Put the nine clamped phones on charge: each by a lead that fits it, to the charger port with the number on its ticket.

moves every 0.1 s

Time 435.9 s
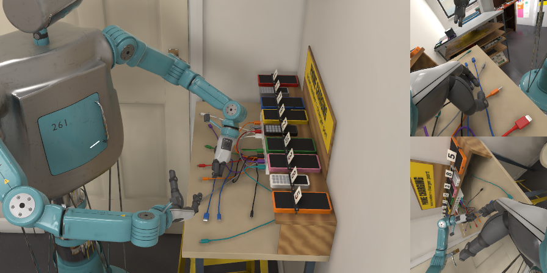C534 R485723509507479598558580513096t515488623i521606624m504606625e395702463 L505767577472596500499500600007t518469606i518438608m506456574e469701644

L491524505500495500500
L496520502
L500512500
hold
Lt499500500
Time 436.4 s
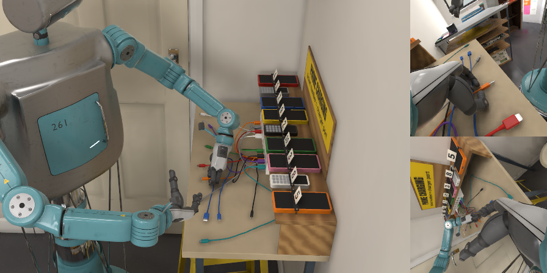C534 R485723509507480598558580513096t515488623i521606624m504606625e395702463 L503775578472596498495500600007t519469606i518438608m506456574e466705644

hold
hold
Lt499495500i500505500
hold
hold
Li501505500
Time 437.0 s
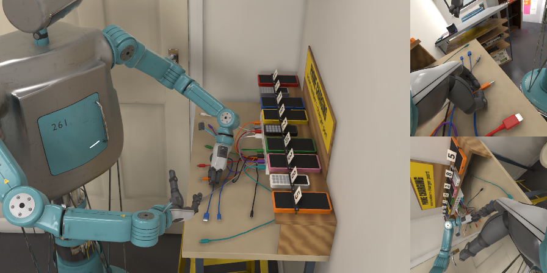C534 R485723509507479598558580513096t515488623i521606624m504606625e395702463 L503775578472596498495500600000t518465606i518442608m506456574e466705644

hold
Lt500499500i501504500
Lt500498500i500504500
Lt500501500i500501500
Lt500498498i500503498m500500498
Lt500494497i501506496m500500497
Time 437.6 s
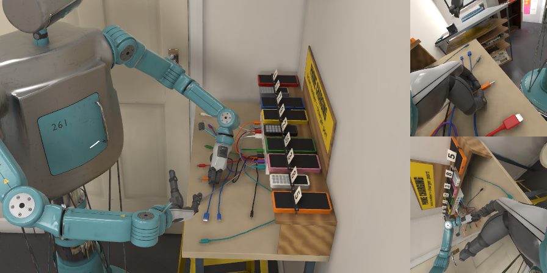C534 R485723509507479598558580513096t515488623i521606624m504606625e395702463 L503775577472596498495500600000t518464606i519446608m506456574e466705644

Lt501493497m500500497
Lt501492497i502507497m500500497
Lm500500497
Li501508496m500500497
Lm500500497
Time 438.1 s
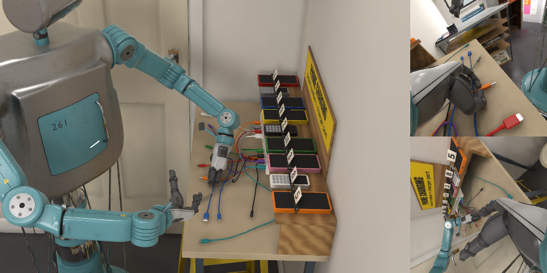C534 R485723509507479598558580513096t515488623i521606624m504606625e395702463 L503774578472596498495500600000t518464606i520446608m507456569e466705644

L499500501
L500489501m500500497
L501476502500498500500t500495498i501504498m500500497
L505467510500489500500t500497499i500503499m500500497
L510464519500479500500m500499498
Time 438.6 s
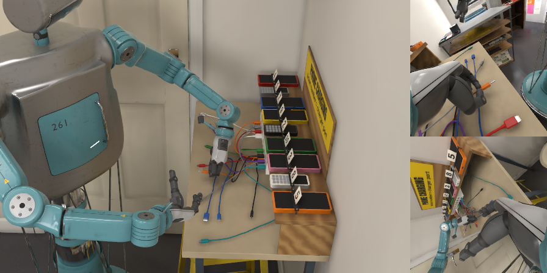C534 R485723509507479598558580513096t515488623i521606624m504606625e395702463 L504766579473596497488500599000t518463606i519448607m507456565e465700649

L514469525500471500500
L516476529500467500500i501504498m500500501
L517480532500465501500t501496498
L516481535500464500500t501495498i501505498
L512484539500465500500t501494497i501505497
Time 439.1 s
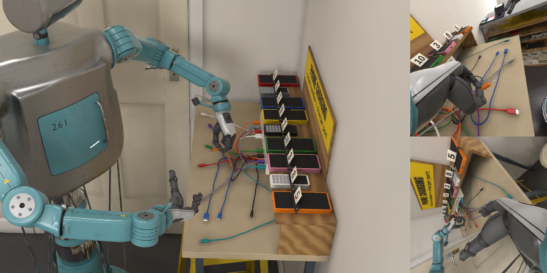C534 R485723509507479598558580513096t515488623i521606624m504606625e395702463 L512753595479596482434500576000t518463606i519448608m507456565e449692661

L509486544499465500500i501506496e454508505
L508488547499465500500t501493497i501507496e453515498
L506490549500465500500t501492496m500500499e458512496
L506490549500465501500
L506490549500465501500
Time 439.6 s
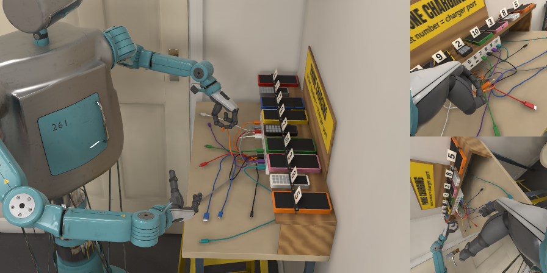C534 R485723509507479598558580513096t515488623i521606624m504606625e395702463 L516746619494596472402500521000t518462606i519448608m507456564e427696661

L506490547500466500500t501496498i501504497
L505491544500468500500t501495498i501505497m500500501
L504493534500475500500
L503495524500482500500m500500502
L502497512500490500500
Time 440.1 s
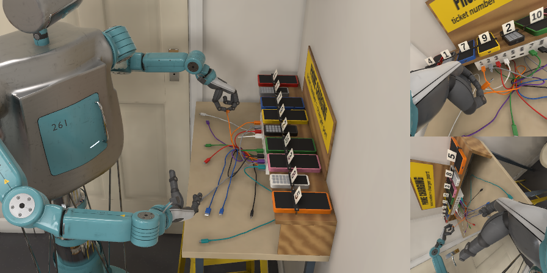C534 R485723509507480598558580513096t515488623i521606624m504606625e395702463 L519742640509595471404500471000t518462606i519448608m507456565e419700657

L501499504m499500500
L500500500501500500500t500496498i501504497m500500499
hold
hold
hold
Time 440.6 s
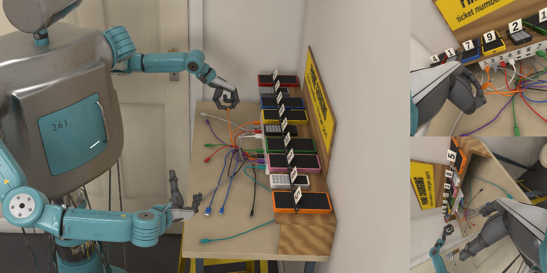C534 R485723509507479598558580513096t515488623i521606624m504606625e395702463 L519741641509596472405500468000t518462606i519448608m507456565e419701657

hold
hold
hold
hold
hold
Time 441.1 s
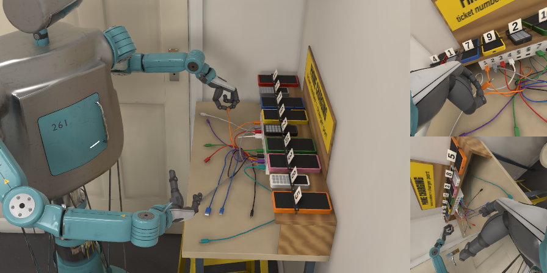C534 R485723509507479598558580513096t515488623i521606624m504606625e395702463 L519742641509596472405500468000t518462606i519448608m507456565e419701657

hold
hold
hold
hold
hold
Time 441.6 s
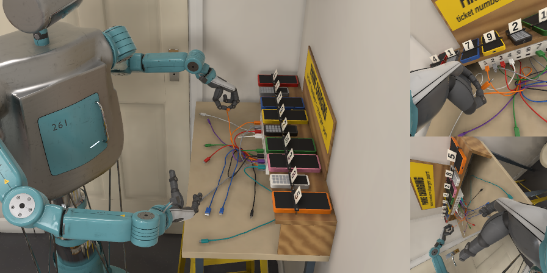C534 R485723509507479598558580513096t515488623i521606624m504606625e395702463 L519742641509596472405500468000t518462606i519448608m507456565e419701657

hold
hold
L498502504500492500500
L496504508499484499500
L494505510499477499500
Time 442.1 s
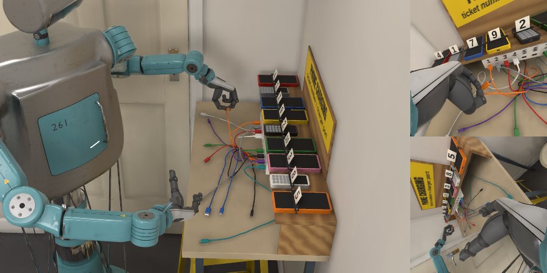C534 R485723509507480598558580513096t515488623i521606624m504606625e395702463 L518742642513595473410500457000t518462606i519448608m507456565e417704654

L493506512499473499500
L493507514499470499500
L493507514499469499500t500495498i501505497m500500499
L493507513499470499500i501506496m500499499
L493507513500470499500t500494497m500499498
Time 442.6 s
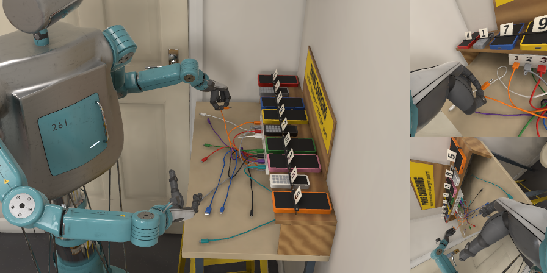C534 R485723509507480598558580513096t515488623i521606624m504606625e395702463 L515746650527594481444500417000t518462606i519448608m507456564e416717640

L494506516500470499500t501493496i502507495
L497506521500470499500t501492496i502508495
L500505527500470499500e522511486
L502504532500469499500e527508490
L504504535501469499500e532506492
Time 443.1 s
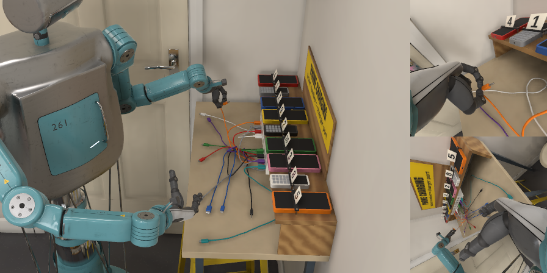C534 R485723509507480598558580513096t515488623i521606624m504606625e395702463 L514749663536593499497500400000t517462606i525450608m507455563e425724631

L506503535501470499500i496505497e535503494
L509499533501474500500i496506496e538499499
L513495528500481500500t502491496e537495503
L520487514500497502500i500508495e528491509
L526480499500513504500e518489514
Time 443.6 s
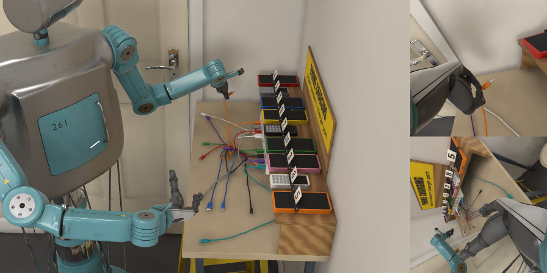C534 R485723509507480598558580513096t515488623i521606624m504606625e395702463 L520747678533594511533500405000t516462607i519448609m507455563e443723631

L529480490500522504500t503492496i502508495e513489515
L529484488499523503500t503493496i502507495e511489513
L525491490499518502500t502494497i501506496
L518498493500512500500t502493496i501507495
L510501496500507499500t501494497i499506496
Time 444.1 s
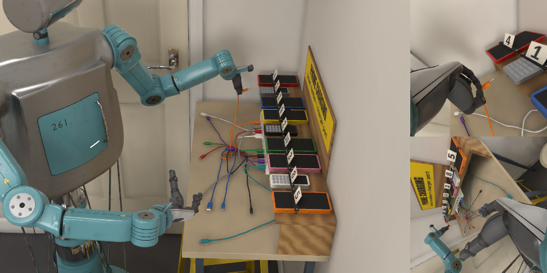C534 R485723509507480598558580513096t515488623i521606624m504606625e395702463 L533741673531595500500500400000t517462607i519448609m507455563e449718637

Lt502495498i501505497
Lm500500501
hold
hold
hold
hold
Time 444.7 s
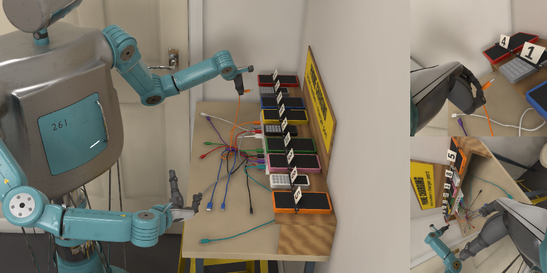C534 R485723509507479598558580513096t515488623i521606624m504606625e395702463 L534741672531595499498500400000t517462607i519448609m507455564e449718637

L501499500496501504500
L503499501492502508500
L505498502490502510500
L504499502489502510500
L504498502489502510500m500501501
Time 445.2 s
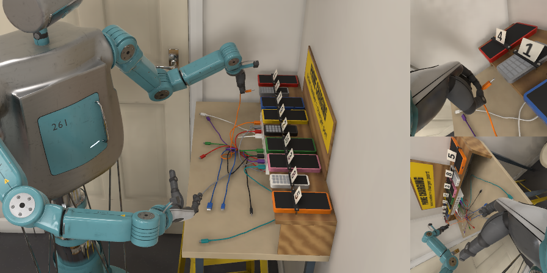C534 R485723509507479598558580513096t515488623i521606624m504606625e395702463 L535740672519597485496486401000t517462607i519448609m507455564e457714639

L504498502489503511500
L504498501489503511500
L504499501490502509500t501495497
L506499501494501505500
L507499500
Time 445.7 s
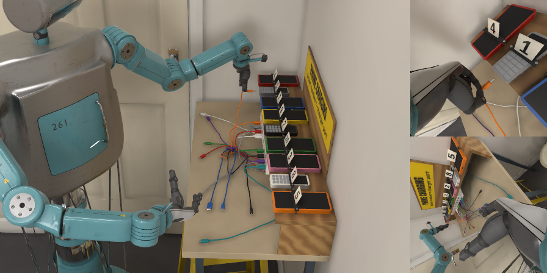C534 R485723509507480598558580513096t515488623i521606624m504606625e395702463 L536740672503595468496468405000t517462607i519448609m507456564e467705642

hold
L502499500500500500500
hold
hold
hold
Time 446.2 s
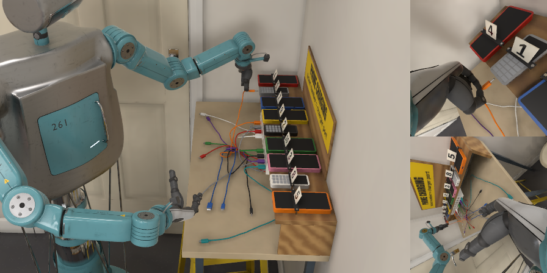C534 R485723509507480598558580513096t515488623i521606624m504606625e395702463 L538739672502594467496467406000t517462607i519448609m507456564e469704642

L500501500
L502502500
L504501500
L506500500
hold
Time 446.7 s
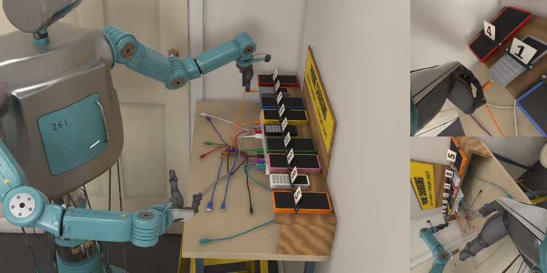C534 R485723509507479598558580513096t515488623i521606624m504606625e395702463 L539740672502594467496467406000t517462607i519448609m507456564e470704641

hold
L501499500
Lt501494497i501506496m500499499
Lt501493496i501507495
L502500500t502490494i502509493
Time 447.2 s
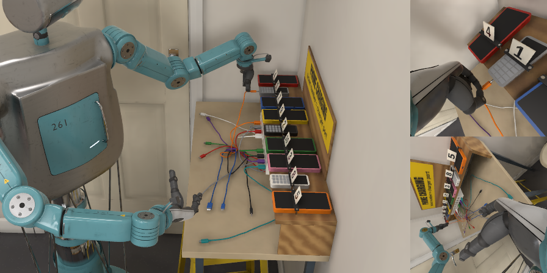C534 R485723509507479598558580513096t515488623i521606624m504606625e395702463 L539740672502594467496467406000t517462607i519448609m507455564e470703641

L504499500i502509494m500500499
L506499499t502489494i502510493
L507499499t502488493i502511492
L507499499
L508499499i502511492
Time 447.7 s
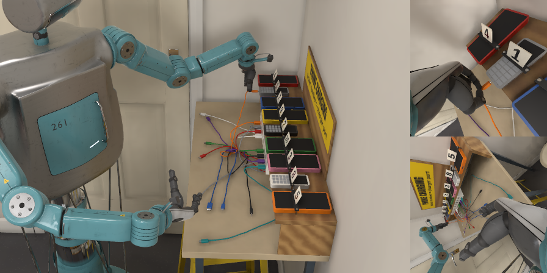C534 R485723510507480598558580513096t515488623i521606624m504606625e395702463 L541740672501594467496467406000t516462607i520448609m507455563e472702641

L509499499
L510499499
L509499499
L507500500
L504500500
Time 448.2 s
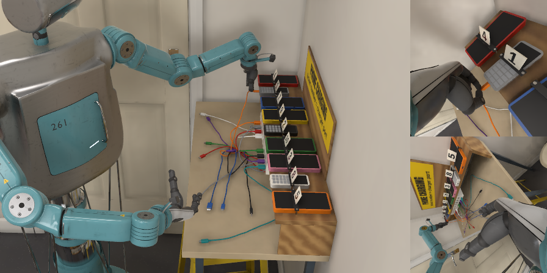C534 R485723509507479598558580513096t515488623i521606624m504606625e395702463 L543739672501594467496467406000t515462607i519448609m507455563e473701641

L502500500
L501500500
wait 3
Lt504490494i502510493m500500501
Lt503496497i501502496m500502503
Lt502504499i499493499m500503507
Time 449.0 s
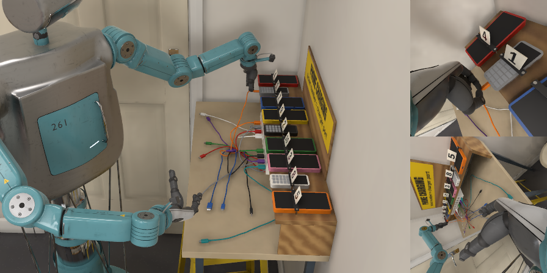C534 R485723509507479598558580513096t515488623i521606624m504606625e395702463 L543739672502594467496467406000t516462607i520448608m507456564e473701641

Lt502507501i498489500m499501508
Lt502508502i498488501
Lt501505501i499493500m500499504
Lt500501499i500498499
Li500501500m500500502
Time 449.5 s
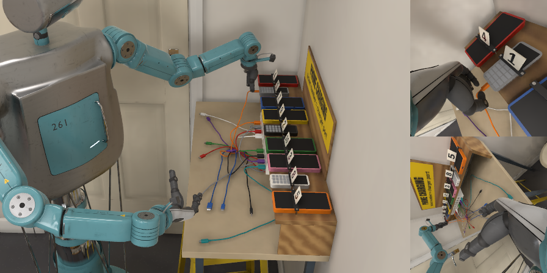C534 R485723509507479598558580513096t515488623i521606624m504606625e395702463 L543739672502594467496467406008t518469607i518436608m506457573e473701641

L499499499500499498500m500500502
L498496499500498494500
L494493500501498491500
L489491502504499489500
L483490503508500488500e468521502
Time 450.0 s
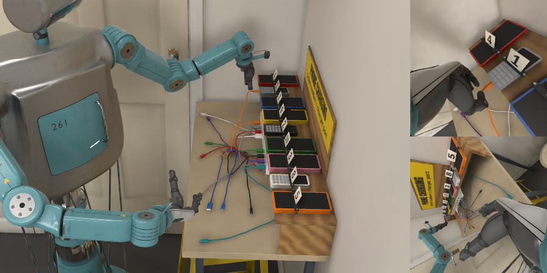C534 R485723509507479598558580513096t515488623i521606624m504606625e395702463 L541737672514594470494471405007t518469606i518437608m506457574e467707640

L480491504511502490500
L479491504513504492500
L479492504513504493500
L481493504512503493500
L485495503509503495500
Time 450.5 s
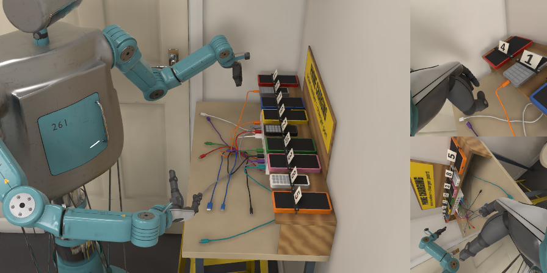C534 R485723509507479598558580513096t515488623i521606624m504606625e395702463 L531732675528595491486494401007t517469606i518437608m506457574e449716640

L491497502506502497500
hold
hold
hold
hold
B501499500
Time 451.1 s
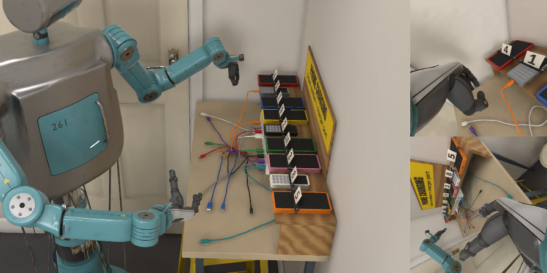C534 R485723509507479598558580513096t515488623i521606624m504606625e395702463 L529731676531595495484500401007t517469606i518437608m506457574e445717640

B504495500
L500500499 B511487500
B519478500
B527469500
B533462501
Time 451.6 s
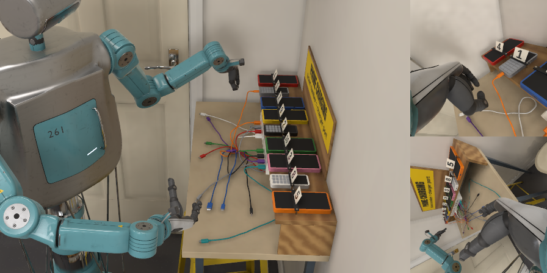C534 R485723498507480598558580513096t515488623i521606624m504606625e395702451 L529731664531595495484500401007t517469606i518437608m506457574e445717628

B537457501
B539454500
B540453500
B540454501
B538457501
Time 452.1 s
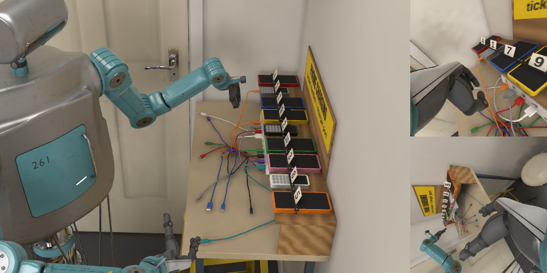C534 R485723464507479598558580513096t515488623i521606624m504606625e395702417 L528731630531595495484500401007t517469606i518437608m506457574e444717595

B534461500
B528467500
B522475500
B515483500
B507492500
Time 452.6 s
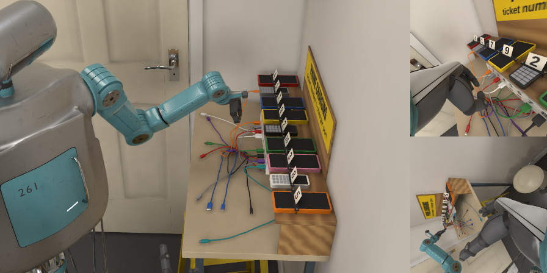C534 R485723441507479598558580513096t515488623i521606624m504606625e395702395 L528731607531595496484500401007t517469606i518437608m506457574e444717572

hold
hold
L495506491500507500500 B500500500
L490511478500515500500
L485516467501523501500
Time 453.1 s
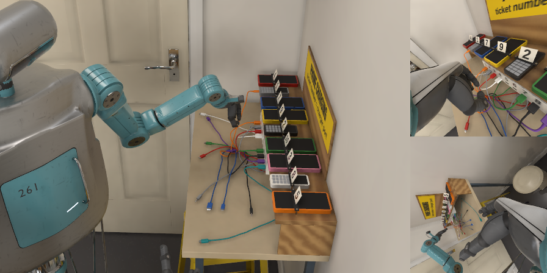C534 R485723441507479598558580513096t515488623i521606624m504606625e395702394 L526733603530595492474500403007t517469606i518437608m506457574e439719571

L482521461500529501500
L481524456500533501500e454502498
L482525453500534500500e458497500
L492525451500535500500
L504526451499535501500
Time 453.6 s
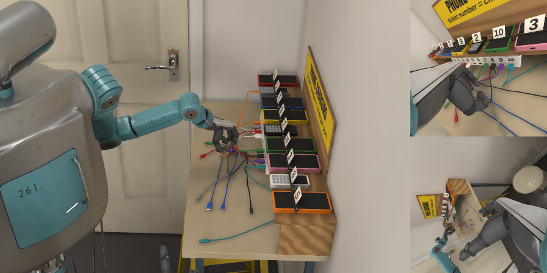C534 R485723441507479598558580513096t515488623i521606624m504606625e395702394 L518746579520596479425501433007t517469606i518437608m506457574e419719569

L517526451500535501500
L526525451500534500500
L528523454500532500500
L525520459500528500500
L519515469500522500500
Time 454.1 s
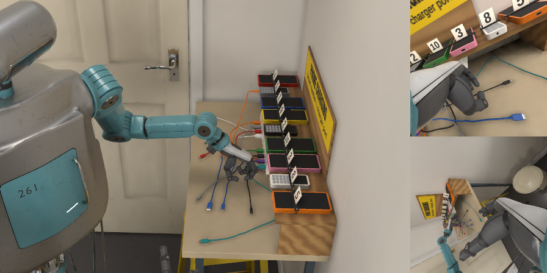C534 R485723441507480598558580513096t515488623i521606624m504606625e395702394 L529758554504596473401500486007t517469606i518437608m506457574e431716575

L513511479500515500500
L507505489500508500500
L503501496
hold
hold
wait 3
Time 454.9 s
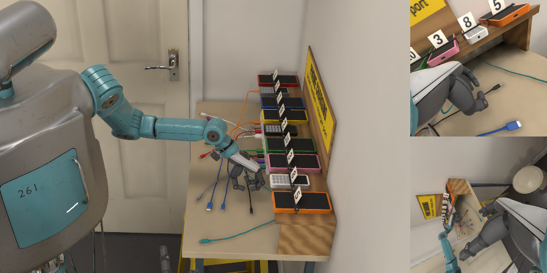C534 R485723441507480598558580513096t515488623i521606624m504606625e395702394 L532761548500596472400500500007t517469606i518437608m506457574e437715575

L503508495
L506516490501499500500
L508522487502499500500
L508524487502499499500
L505523491
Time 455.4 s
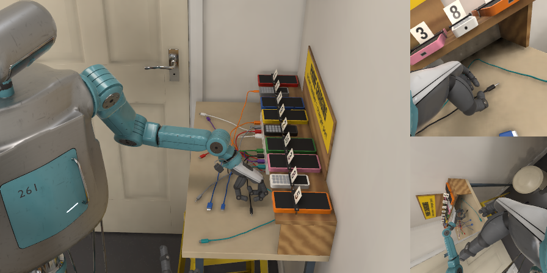C534 R485723441507479598558580513096t515488623i521606624m504606625e395702394 L535768544500597474400499499007t517469606i518437608m506457574e440719570

L502520496
L500512499500500500500
hold
hold
Lt500498500i500503500
Lt500496500i501505500
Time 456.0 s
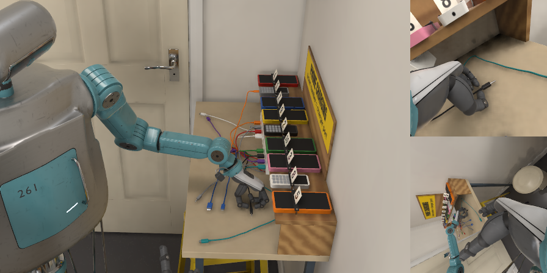C534 R485723441507479598558580513096t515488623i521606624m504606625e395702394 L536775543501597475400500499006t518469606i518438608m506457574e441720568

hold
Li501505500
Lt500498500i500505500
Li500505500
Lt500498500i500505500
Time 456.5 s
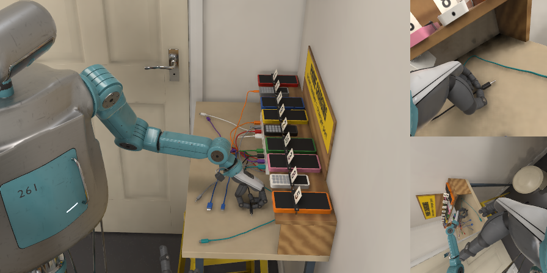C534 R485723441507479598558580513096t515488623i521606624m504606625e395702394 L536775543501597475400500499000t518464606i519445608m507457574e441720568

Lt500497500
Li500501500
Lt500499499i500502499
Lt500497499i501504498m500500498
Lm500500497
